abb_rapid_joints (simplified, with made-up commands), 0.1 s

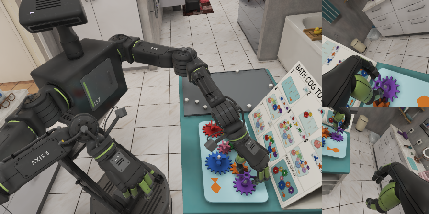R joints 99 72 -83 134 68 -86 69, 411 -268 182, -1 0 -100, 99 -13 -1, 45, tips 15 17 124, 24 76 125, 7 77 125, -10 40 66, -22 39 59. L joints 89 -1 -96 47 70 -55 41, 667 -50 81, 0 1 -100, -96 26 0, 27, tips 15 -24 124, 23 -66 125, 7 -66 125, -10 -42 58, -22 -41 53. Torso joints 401. Base. Camera 685 -500 738, -43 64 -64, 88 46 -12
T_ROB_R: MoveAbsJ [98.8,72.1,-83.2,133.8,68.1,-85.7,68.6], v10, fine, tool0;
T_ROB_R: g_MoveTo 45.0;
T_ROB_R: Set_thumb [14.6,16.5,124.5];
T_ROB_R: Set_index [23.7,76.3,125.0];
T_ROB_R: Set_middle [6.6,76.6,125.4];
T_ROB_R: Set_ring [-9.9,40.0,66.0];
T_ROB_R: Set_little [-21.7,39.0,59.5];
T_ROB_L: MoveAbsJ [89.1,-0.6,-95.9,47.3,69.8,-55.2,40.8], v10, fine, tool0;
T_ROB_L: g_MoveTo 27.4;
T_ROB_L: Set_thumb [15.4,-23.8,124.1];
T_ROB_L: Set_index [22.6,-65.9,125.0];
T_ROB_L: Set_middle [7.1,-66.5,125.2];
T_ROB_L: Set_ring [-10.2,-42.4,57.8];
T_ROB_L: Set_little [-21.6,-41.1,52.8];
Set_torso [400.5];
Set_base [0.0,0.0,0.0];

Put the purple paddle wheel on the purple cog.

T_ROB_R: g_MoveTo 45.3;
T_ROB_R: Set_thumb [14.7,16.0,123.9];
T_ROB_R: Set_index [23.7,76.7,125.4];
T_ROB_R: Set_middle [6.6,77.4,125.4];
T_ROB_R: Set_ring [-10.0,40.0,65.9];
T_ROB_R: Set_little [-21.5,38.9,59.4];
T_ROB_L: MoveAbsJ [88.4,-0.7,-96.1,47.4,69.2,-54.7,41.3], v50, fine, tool0;
T_ROB_L: g_MoveTo 12.4;
T_ROB_L: Set_thumb [15.4,-34.8,122.1];
T_ROB_L: Set_index [22.8,-61.6,124.1];
T_ROB_L: Set_middle [6.1,-61.8,123.5];
T_ROB_L: Set_ring [-10.7,-42.8,56.6];
T_ROB_L: Set_little [-21.3,-41.5,51.9];
Set_base [0.0,0.1,0.0];
